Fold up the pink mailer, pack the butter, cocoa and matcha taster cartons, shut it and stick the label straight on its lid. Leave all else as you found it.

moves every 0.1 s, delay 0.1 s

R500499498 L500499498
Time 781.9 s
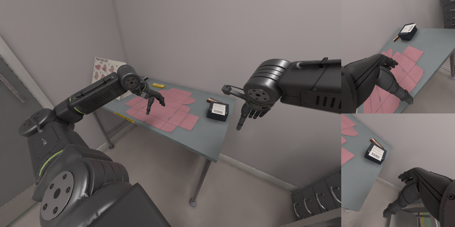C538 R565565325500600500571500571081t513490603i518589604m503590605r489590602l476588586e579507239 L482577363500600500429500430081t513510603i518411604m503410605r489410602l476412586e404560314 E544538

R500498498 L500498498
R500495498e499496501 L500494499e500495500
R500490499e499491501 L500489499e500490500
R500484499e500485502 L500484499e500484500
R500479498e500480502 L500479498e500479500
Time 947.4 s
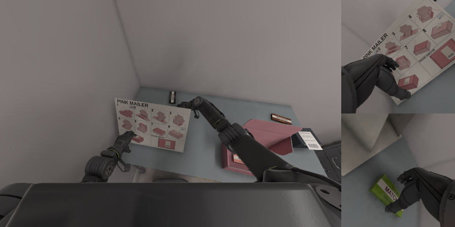C556 R524671371507596528403500524071t512498605i518581606m503581605r489581602l477579590e561601290 L449640301506596527479527406070t512502604i517420606m503419606r489419602l477421590e428608194 E500556

R501499499
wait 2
R500503499
R500510499501501500500
R500514499
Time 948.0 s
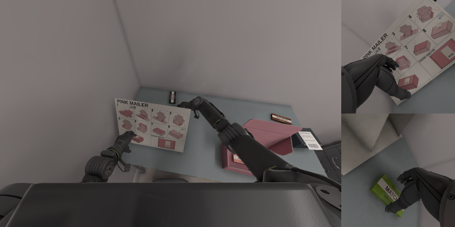C556 R524672372507596528403500524071t512498605i518581606m503581605r489581602l477579590e560601290 L449640301506596527478527406070t512502604i517420606m503419606r489419602l477421590e427608194 E500556

R500515499
R499512499
R499508499
R500504499
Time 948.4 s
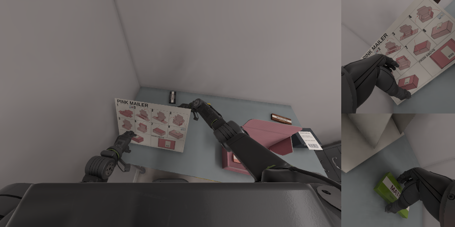C556 R524677372507596529403500525071t512498605i518581606m503581605r489581602l477579590e556599291 L449640301506596527478527406070t512502604i517420606m503419606r489419602l477421590e428608194 E500556

hold
hold
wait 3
R500499498
R501499497
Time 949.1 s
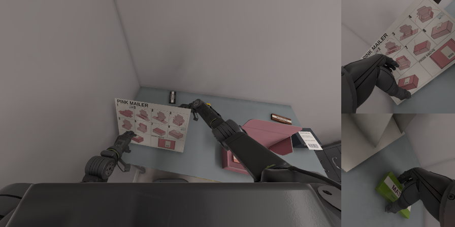C556 R524677372507595529403500525071t512498605i518581606m503581605r489581602l477579590e554599292 L449640301506596527478527406070t512502604i517420606m503419606r489419602l477421590e427608194 E500556

hold
hold
hold
Rm500499500l499500500
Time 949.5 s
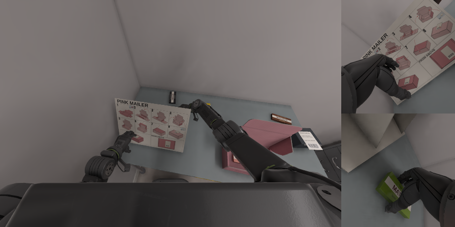C556 R524678371507596529403500525071t512498605i518581606m503581605r489581602l477579590e555599292 L449640301506596527478527406070t512502604i517420606m503419606r489419602l477421590e427608194 E500556

Rt500506500i500495500m500493500r500495500l500494501
Rt500512500i500489500m500488500r500489500
Rt500511500i500489500m500488500r500489500l500495500
Rt500510500i500490500m500495500r500490500l499499499
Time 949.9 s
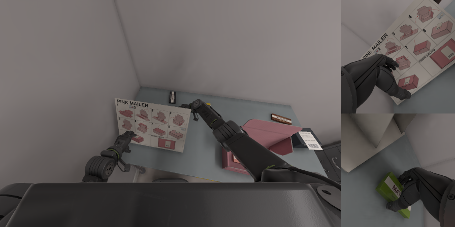C556 R524677371507595529403500525055t512505605i517574606m503572605r489573602l478571593e555599292 L449640301506596527478527406070t512502604i517420606m503419606r489419602l477421590e428608194 E500556

Rt500498500i500496500m500501500r500495500l499501499
Rt500505500i500499500m500499500r500500499l499499498
Rt501515499i500495500m500496500r500499499
Rt501525497i500491499m500493499r500498500
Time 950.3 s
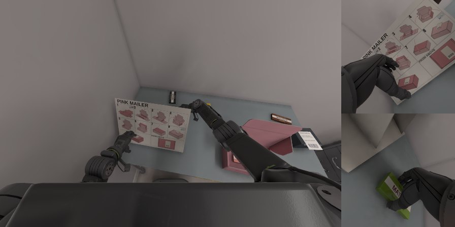C556 R524677371507596529403500525052t513506605i517570606m503571605r489569602l478567593e555599292 L449641301506596527479527406070t512502604i517420606m503419606r489419602l477421590e428608195 E500556

R500497499i500489499
R500493499t501523496i500487498m500491498l500499500
R501483499t500523496r501497500
R501472498
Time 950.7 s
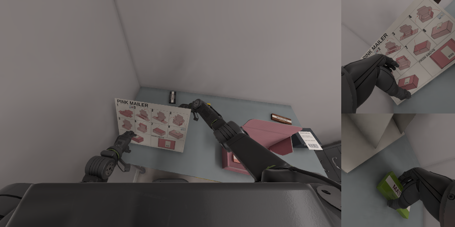C556 R524676371507595529403500525049t513508605i517570605m503570605r489569602l477567591e556600291 L449641301506596527479527406070t512502604i517420606m503419606r489419602l477421590e428608194 E500556

R503460491500502500500i500487499r500497499l500499500
R507451481500504500500
R513451467500509500500
R518457454500513501500
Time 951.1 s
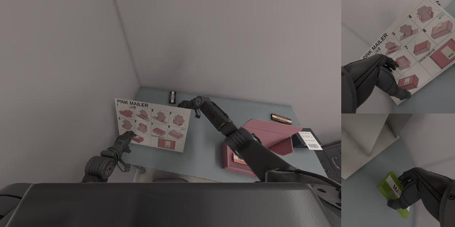C556 R526663368509595529404501528049t513508605i517570605m503570605r489568602l477566592e567603285 L449641301506596527478527406070t512502604i517420606m503419606r489419602l477421590e427608194 E500556

R521468445501517501500e548516446
R523478440501520501500e540515440
R524486437501522501500e533514436
R525492436501522501500e527511434
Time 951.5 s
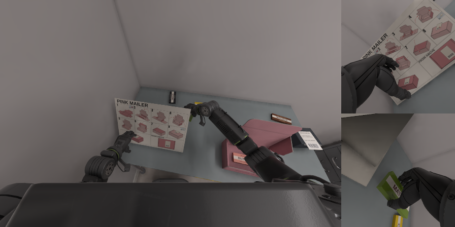C556 R532653351514595528411500546049t513508605i518570605m503570605r489568602l477566592e584608269 L449640301506596527478527406070t512502604i517420606m503419606r489419602l477421590e427608195 E500556

R526498436501522500500
R526501436501523500500
R525503435502523500500
R524504434502523500500
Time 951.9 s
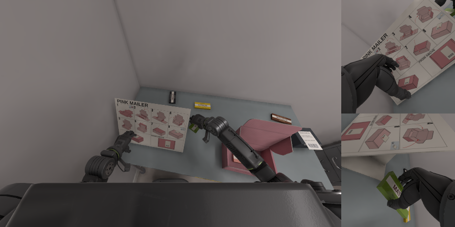C556 R540652330519595525426498567049t513509605i518570605m503570605r489568602l477566592e592611246 L449640301506596527478527406070t512502604i517420606m503419606r489419602l477421590e427608195 E500556

R524505434503522500500
R524506434503522500500
R526506435504522500500t499523496m501491499e483485414
R528506436504523500500
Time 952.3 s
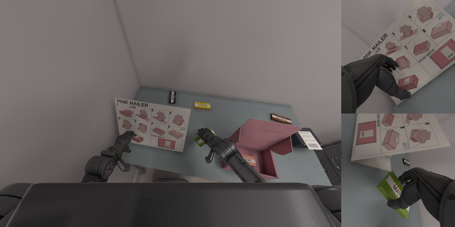C556 R549654305524594522448493585049t513509605i518570605m503570605r489568602l477566592e591609214 L449640301506596527478527406070t512502604i517420606m503419606r489419602l477421590e427608195 E500556

R533504439504524500500
R539502442504525500500
R547499450503525500500
R555497460502525499500
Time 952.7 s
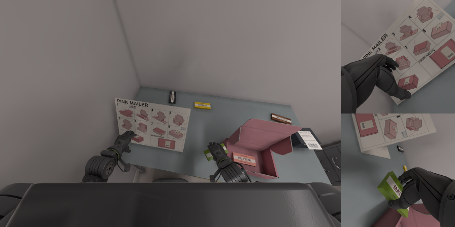C556 R561654287528594520473488595049t511509604i518570605m504571606r489567601l477566592e581599188 L449640301506596527478528406070t512502604i517420606m503419606r489419602l477421590e427608196 E500556

R562494471500525500500
R566493481499525500500
R568493492497524501500
R569495501496523501500
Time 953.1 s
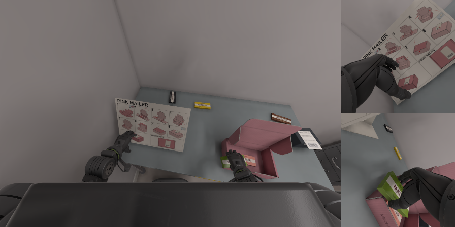C556 R581652279531594511500488599049t511509604i518570605m504571606r489567601l477566592e579591180 L449640301506596527478528406070t512502604i517420606m503419606r489419602l477421590e427608196 E500556

R565498510495520502500t502523496m500490498r501498501e526504519
R557503518494517502500e530509528
R544508523493512502500
R531512524492508501500
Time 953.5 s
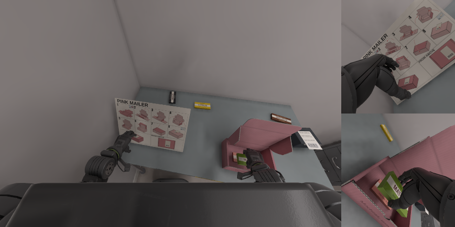C556 R600652282529596499520495598049t512509605i518570605m504571606r490567602l477566592e588593188 L449640301506596527478528406070t512502604i517420606m503419606r489419602l477421590e427608195 E500556

R518510519
R508506511
R503502505
hold
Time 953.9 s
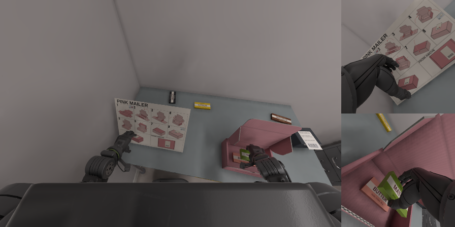C556 R605655287528596493524500597049t512509605i518570605m504571606r490567602l477566592e592596194 L449640301506596527478527406070t512502604i517420606m503419606r489419602l477421590e427608195 E500556

hold
hold
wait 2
R498500501
R498501501
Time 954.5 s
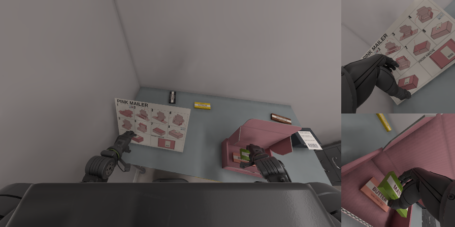C556 R605655287529596493524500597049t512509605i518570605m504571606r490567602l477566592e592597194 L449640301506596527478527406070t512502604i517420606m503419606r489419602l477421590e427608195 E500556

Rt502523497
hold
hold
R499506500499500500500
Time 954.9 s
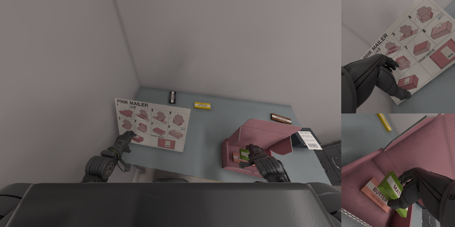C556 R605656287529596493524500597049t513509605i518570605m504570606r490567602l477566592e592597195 L449640301506596527478527406070t512502604i517420606m503419606r489419602l477421590e427608195 E500556

R499513500499500499500
R499522500499500497500
R499529500499500496500
R498533501499500496500
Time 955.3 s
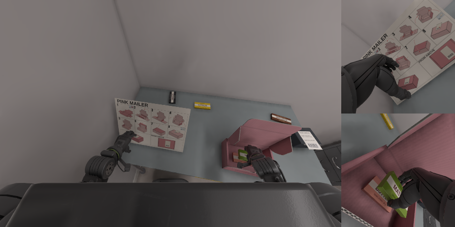C556 R605662287531595492524500597049t513509605i518570605m504570606r490566602l477566592e589600196 L449640301506596527478527406070t512502604i517420606m503419606r489419602l477421590e427608195 E500556

R498534501499500496500
R498527501
R499518500500500498500
R499510499
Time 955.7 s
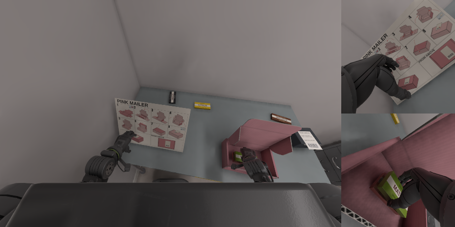C556 R605671288534594491524500597049t513509605i518570605m504570606r490566602l477566592e585604198 L449640301506596527478527406070t512502604i517420606m503419606r489419602l477421590e427608195 E500556

hold
R499502500
hold
hold
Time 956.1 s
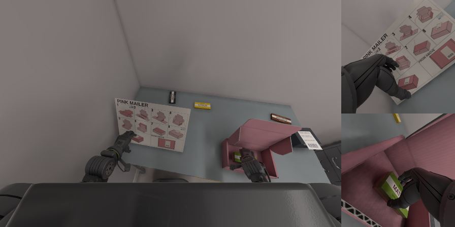C556 R605673287535593492524500597049t513509605i518570605m504570606r490567602l477566592e584605198 L449641301506596527478527406070t512502604i517420606m503419606r489419602l477421590e427608195 E500556

hold
R500500500t500512499i499493500m500495499
Rt500501500i500500501m500500501r500500501
Rt500499500i500501500m500501500r500501500l500501500
Rt500499500i500501500m500501500r500502500l500502500
R500500500t500498500i500502499m500502499r500503500l500503500
Rt500498500i500502500m500503500r500504500l500504500
Rt500492500i500508500m500508500r500514500l500511499
Rt500492500m500507500r500516499l500512498
